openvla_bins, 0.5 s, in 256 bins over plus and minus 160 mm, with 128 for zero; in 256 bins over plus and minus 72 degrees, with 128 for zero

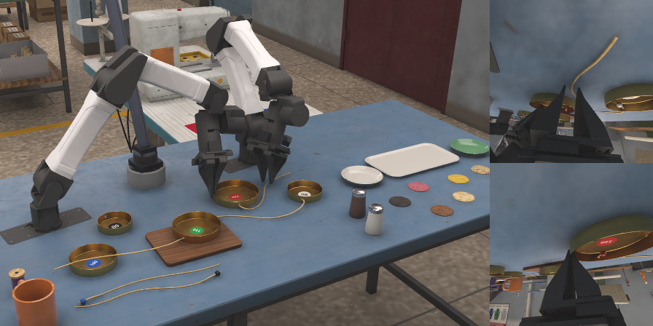R -81 76 1627, 14 97 -20, 96 -8 28, 2. L 60 41 1711, -27 96 -1, 85 23 -48, 21. Camera 782, 1 -90 -43

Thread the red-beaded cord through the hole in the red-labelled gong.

128 128 128 128 128 128 0 127 129 129 128 128 128 17
